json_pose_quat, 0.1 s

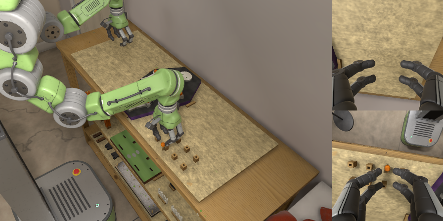R 387 -393 72, 0 0 -100, -18 98 0, 23, tips 18 -19 147, 18 19 147, -18 19 146, -18 -19 147. L 540 176 102, 1 0 -100, -14 99 0, 50, tips 18 33 132, 18 -33 132, -18 -33 132, -18 33 132. Base. Camera -20 -911 893, 42 55 -72, 80 -60 2
{"right": {"position": [0.387, -0.393, 0.072], "rotation": [0.000, -0.090, 0.996, -0.001], "gripper": 0.023, "thumb": [0.018, -0.019, 0.147], "index": [0.018, 0.019, 0.147], "middle": [-0.018, 0.019, 0.146], "ring": [-0.018, -0.019, 0.147]}, "left": {"position": [0.540, 0.176, 0.102], "rotation": [0.003, -0.069, 0.998, -0.001], "gripper": 0.050, "thumb": [0.018, 0.033, 0.132], "index": [0.018, -0.033, 0.132], "middle": [-0.018, -0.033, 0.132], "ring": [-0.018, 0.033, 0.132]}, "base": [0.000, 0.000, 0.000]}

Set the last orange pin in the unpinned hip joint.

{"right": {"position": [0.387, -0.393, 0.066], "middle": [-0.018, 0.019, 0.147]}, "left": {"position": [0.541, 0.176, 0.102], "thumb": [0.018, 0.032, 0.132], "middle": [-0.018, -0.033, 0.131]}}
